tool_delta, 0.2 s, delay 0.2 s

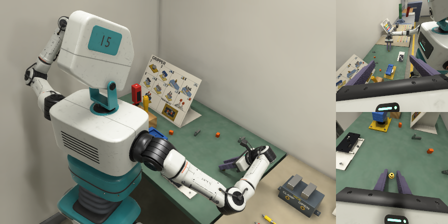R 316 1037 1013, -51 73 46, 67 0 74, 32. L -235 605 1210, 78 50 -38, -44 -1 -90, 128. Base. Camera 1068, 2 59 81, 100 -4 0

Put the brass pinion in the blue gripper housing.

R501500500500500500468 L500500500 B500500500
